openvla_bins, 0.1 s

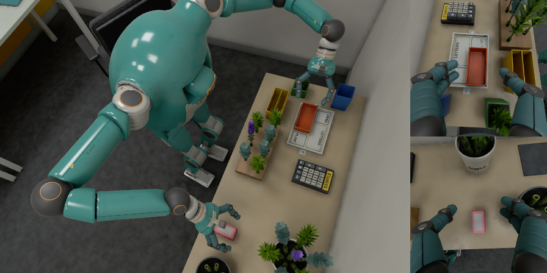R 79 295 890, 65 52 54, -40 85 -34, 80, tips 0 -49 145, 12 48 146, -12 48 146. L 393 -145 1055, -13 87 47, -91 -29 30, 74, tips 0 46 146, 12 -45 147, -12 -45 147. Base. Camera 1854, -14 -42 -89

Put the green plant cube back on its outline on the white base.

128 128 128 128 128 128 161 128 128 128 128 128 128 128 128 128 128 111 131 126 127 128 148 128 128 128 128 128 128 128 128 128 128 128 128
